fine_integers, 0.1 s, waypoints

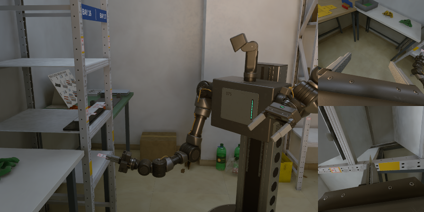R 625 -473 725, 69 -68 25, 17 -17 -97, 0. L 466 328 1053, 77 -28 -58, -34 -94 0, 110. Base. Camera 1327 806 1380, -62 -74 -25, -77 64 0
62545,-47332,72452,-6269,15028,-19316,32,46582,32800,105341,26184,-4589,13517,11000,0,0,0

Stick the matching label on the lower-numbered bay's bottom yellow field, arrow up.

67333,-45159,69072,-5819,14120,-19819,0,46567,32787,105329,26181,-4594,13517,11000,-15,-2,-6
